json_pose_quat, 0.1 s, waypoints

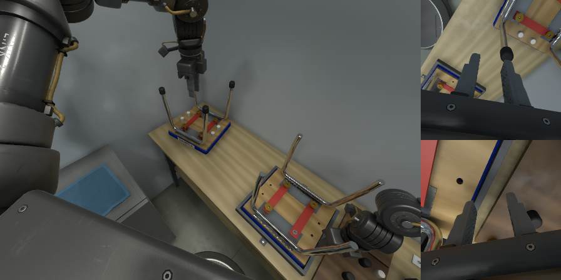R 348 -331 82, 1 -1 -100, 19 -98 1, 40. L 601 250 410, 0 -1 -100, 100 -2 0, 29. Base. Camera 124 25 753, 61 21 -76, 32 -95 0
{"right": {"position": [0.348, -0.331, 0.082], "rotation": [0.006, 0.995, 0.097, 0.003], "gripper": 0.040}, "left": {"position": [0.601, 0.250, 0.410], "rotation": [0.003, 0.713, 0.701, -0.003], "gripper": 0.029}, "base": [0.000, 0.000, 0.000]}

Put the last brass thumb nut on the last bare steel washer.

{"right": {"position": [0.295, -0.350, 0.086], "rotation": [0.003, 0.991, 0.130, -0.002]}, "left": {"rotation": [0.003, 0.713, 0.701, 0.004]}}
